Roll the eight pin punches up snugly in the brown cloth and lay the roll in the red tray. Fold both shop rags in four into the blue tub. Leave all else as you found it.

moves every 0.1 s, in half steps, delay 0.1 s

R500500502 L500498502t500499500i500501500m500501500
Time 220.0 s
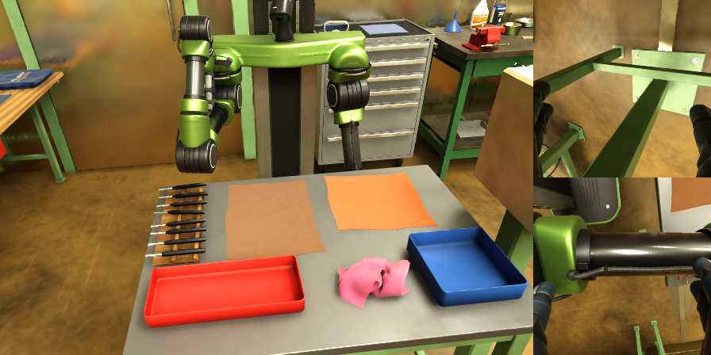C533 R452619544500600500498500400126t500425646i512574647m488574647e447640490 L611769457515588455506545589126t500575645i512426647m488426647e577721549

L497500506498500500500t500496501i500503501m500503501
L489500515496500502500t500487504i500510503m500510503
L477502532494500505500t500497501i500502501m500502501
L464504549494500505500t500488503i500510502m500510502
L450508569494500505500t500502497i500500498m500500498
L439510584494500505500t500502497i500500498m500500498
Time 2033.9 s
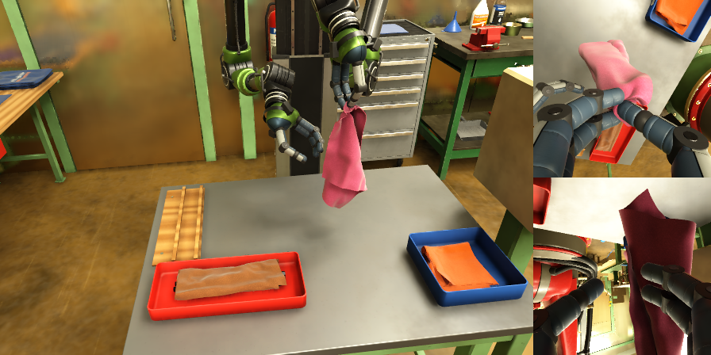C533 R524625457556557440573500568032t500475644i512525646m488524646e473612581 L545589451507598484539483409000t500504642i512493645m488493645e564600527

R528528475t500513496i500490497m500490497
R524524480t500501500i500499500m500499500
R521520482t500495502i500503502m500503502
R519516484i500505502
R517514484m500503501
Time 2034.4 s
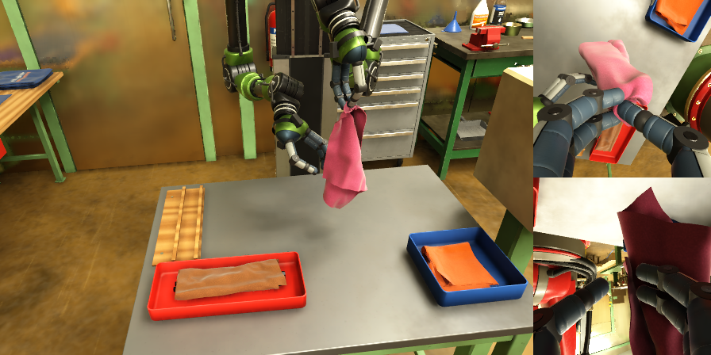C533 R529630452556557440573500568027t500477645i512522646m488522646e475612576 L545589451507598484539483409000t500504642i512493645m488493645e564600527

R513512487t500500501i500501500m500501500
R511510491i500499500
R507506493i500499500
hold
R502500500
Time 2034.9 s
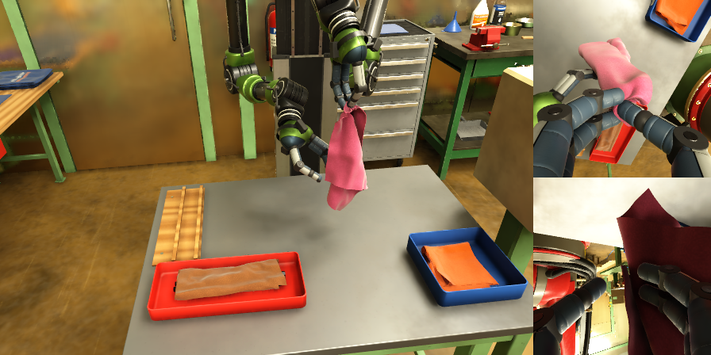C533 R532633450556558440573500568030t500476646i512523646m488523647e476612573 L545589451507598484539483409000t500504642i512493645m488493645e564600527

hold
hold
hold
hold
hold
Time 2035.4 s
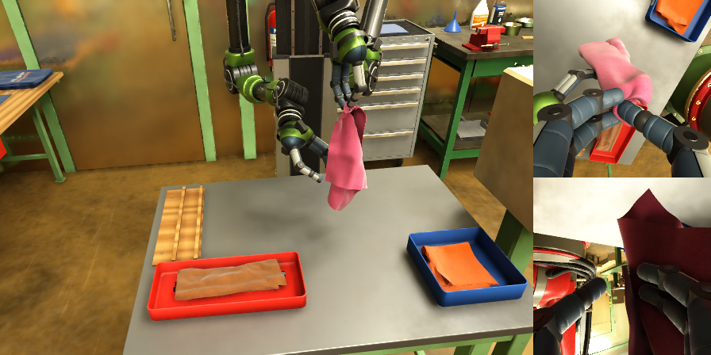C533 R532633450556557440573500568029t500476646i512523646m488523647e477612572 L545589451506598484539483409000t500504642i512493645m488493645e564600527

hold
hold
hold
hold
hold
hold
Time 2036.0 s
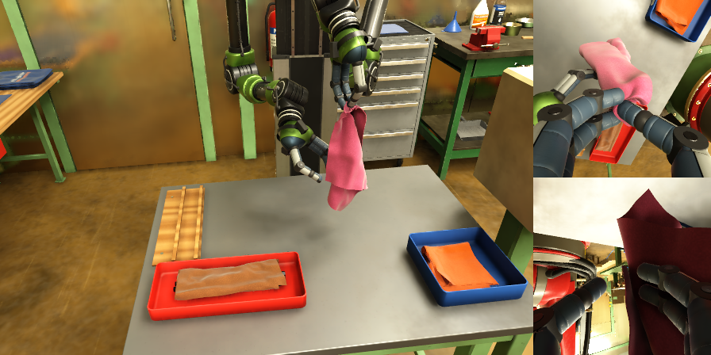C533 R532633450556557440573500568029t500476646i512523646m488523647e477612572 L545589451506598484539483409000t500504642i512493645m488493645e564600527

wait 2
R502500500m500499500
R502502496i500499500
R501504490
R501506488t500502499
R499506486t500501499m500499500
R497504488t500501500
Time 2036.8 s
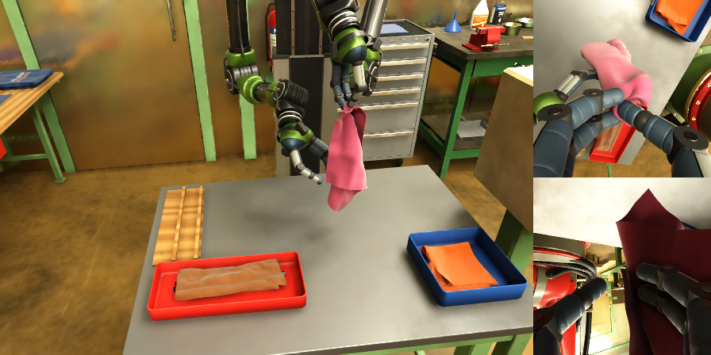C533 R532633448556558440573500568028t500477646i512522646m488522647e477612571 L545589451506598484539483409000t500504642i512493645m488493645e564600527

R495502488
R493502491
R493502491i500499500
R493502491t500501500i500499500
R495502490m500499500
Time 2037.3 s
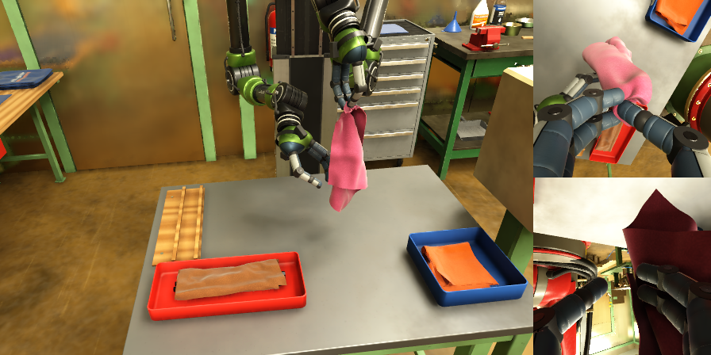C533 R531634445556557440573500568027t500478646i512522646m488522647e478612569 L545589451506598484539483409000t500504642i512493645m488493645e564600527

R499502490
R501504490
R503504490t500501500
R501504492i500499500m500499500
R502504496
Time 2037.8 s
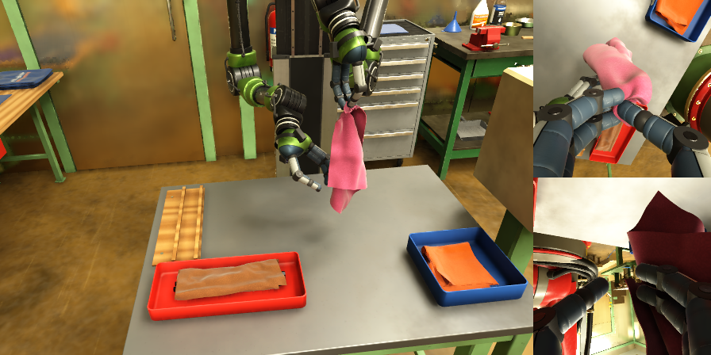C533 R530635443556557440573500568025t500479646i512521646m488521647e479612568 L545589451507598484539483409000t500504642i512493645m488493645e564600527

hold
hold
hold
hold
hold
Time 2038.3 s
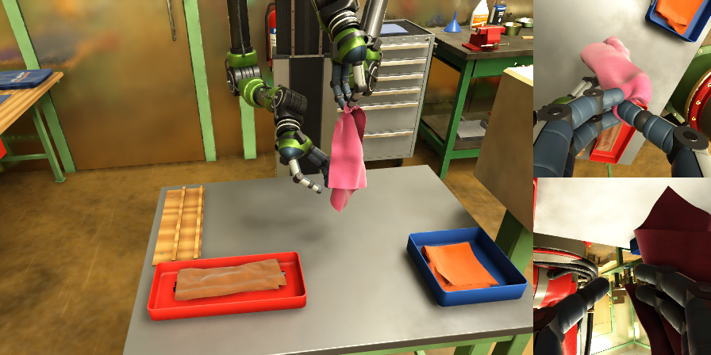C533 R531636442556557440573500568024t500479646i512520646m488520646e479612567 L545589451506598484539483409000t500504642i512493645m488493645e564600527

hold
hold
hold
R502496500500490500500t500499500
R502496500500482500500i500501500m500501500
R502492496500474500500
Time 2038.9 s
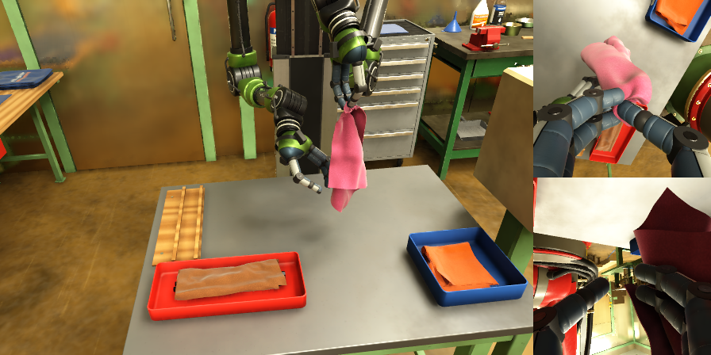C533 R531636442556558441573500569024t500479646i512520646m488520646e479612567 L545589451506598484539483409000t500504642i512493645m488493645e564600527

R504492496500470500500
R503488494500470500500
R505488494498470500500
R505486494498470500500
R507486493498470500500
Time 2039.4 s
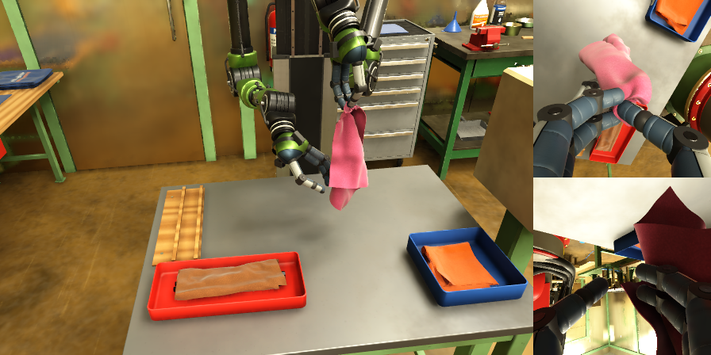C533 R531634441566558452558500581025t500478646i512521646m488521647e479612564 L545589451506598484539483409000t500504642i512493645m488493645e564600527

R509486493500470498500
R511486491500470498500
R509488493500470500500
R507490493500472500500
R506492497500480500500
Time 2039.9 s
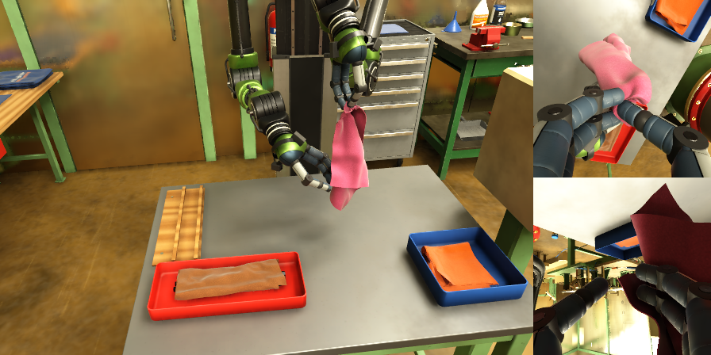C533 R533632440575557467541500591025t500478646i512521646m488521647e480612558 L545589451506598484539483409000t500504642i512493645m488493645e564600527

hold
hold
hold
hold
hold
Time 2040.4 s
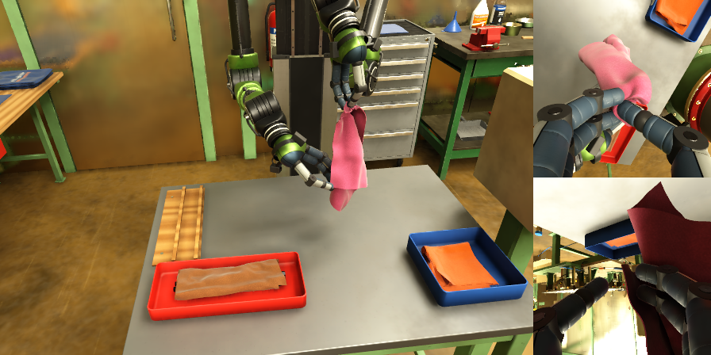C533 R534631439578557474532500595025t500478646i512521646m488521647e480611555 L545589451506598484539483409000t500504642i512493645m488493645e564600527

hold
hold
hold
hold
hold
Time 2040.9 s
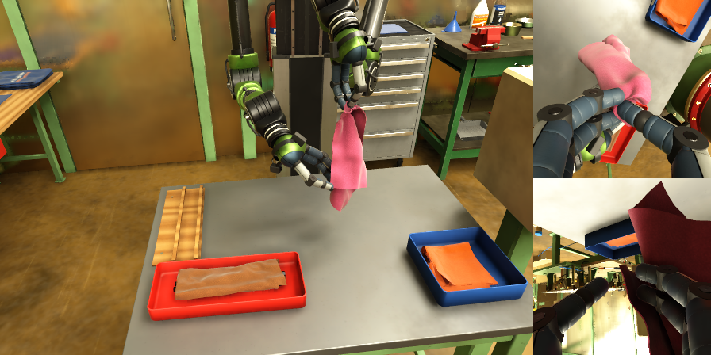C533 R534631439578557474532500595025t500478646i512521646m488521647e480611555 L545589451507598484539483409000t500504642i512493645m488493645e564600527

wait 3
R504500502
R508500499
R510502499
R510502499t500503500i500497500m500497500
R508502501t500506498i500496499m500496499
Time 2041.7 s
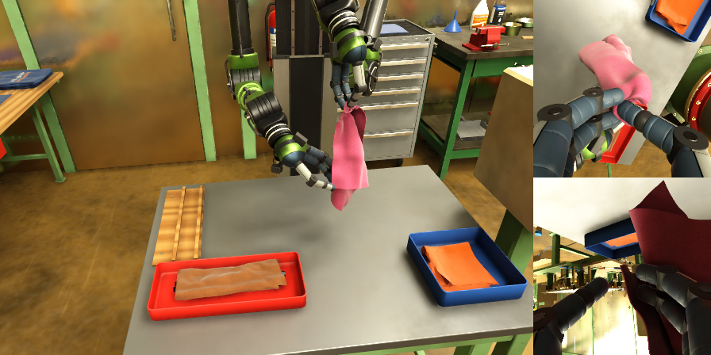C533 R535632439578557474532500595025t500478646i512521646m488521647e481611555 L545589451507598484539483409000t500504642i512493645m488493645e564600527

R506500503t500503500i500498500m500497500
R505498506m500500501
R503498508t500505498i500496499m500496499
R503498512t500503500i500498500m500497500
R505498514t500504501i500496501m500495500
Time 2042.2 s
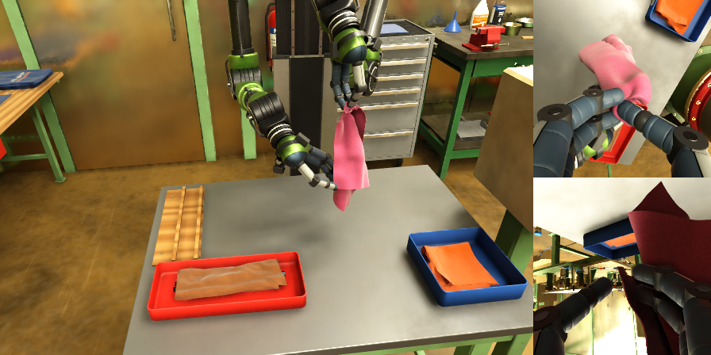C533 R536632439578557474532500595017t500483645i512518646m488518647e481611555 L545589451506598484539483409000t500504642i512493645m488493645e564600527

Ri500497501
R503498508t500504500i500496500m500495500
Rt500505500i500495500m500495500
Rt500505500i500495500m500495500
Rt500505500i500495500m500495500
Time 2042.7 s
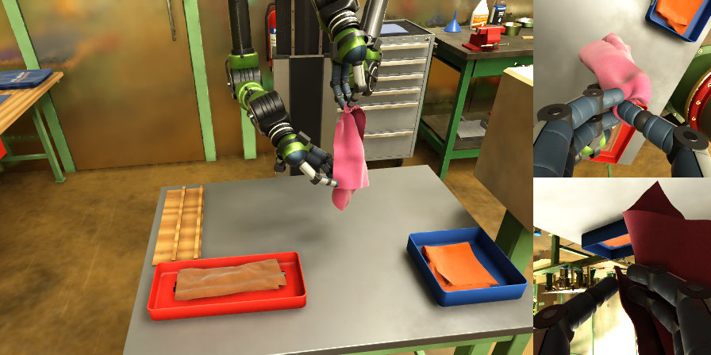C533 R536632441578557474533500595005t500489645i512512647m488511647e481611556 L545589451506598484539483409000t500504642i512493645m488493645e564600527

Rt500505500i500495500m500495500
Rt500505500i500495500m500495500
Rt500505500i500495500m500494500
Rt500505499i500494499m500493499
Rt500505498i500496498m500496498
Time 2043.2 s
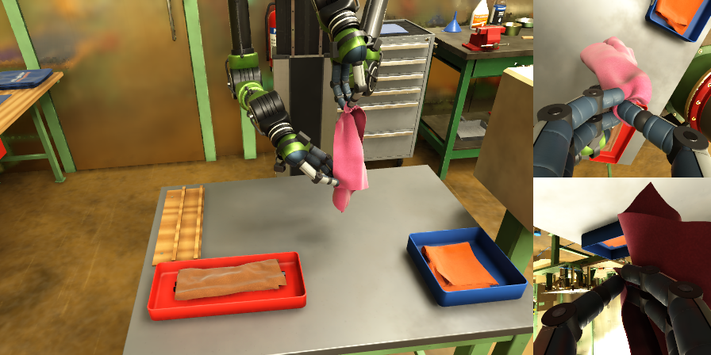C533 R536632441578557474533500595000t500494647i512507648m488507648e481611556 L545589451507598484539483409000t500504642i512493645m488493645e564600527

Rt500515493i500489495m500488495
Rt500523487i500482491m500482490
Rt500527484i500479489m500478488
Rt500526484
Rm500479489
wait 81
R496496504500498504500 L504498504
R492492505501498506500 L510498505500502500500
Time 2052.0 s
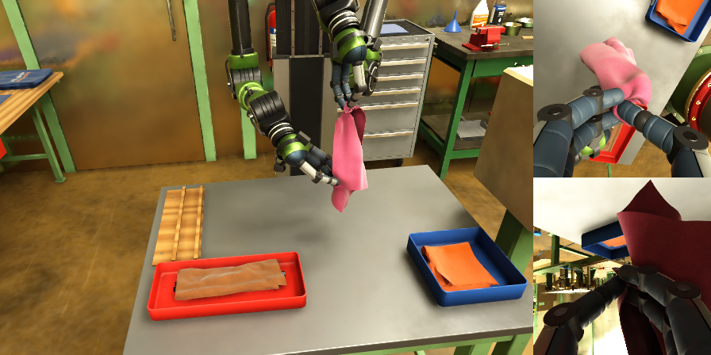C533 R536632441578557474532500595000t500496646i512506647m488505648e481611556 L545589451506598484539483409000t500504642i512493645m488493645e564600527

R487488507501498510500 L516496505500504500500
R485486507501498512500 L519496506500506500500
R481484510501496514500 L523496506500506500500
R479482510501496516500 L523498506502508500500
R477478510502494518500 L527498506502508500500
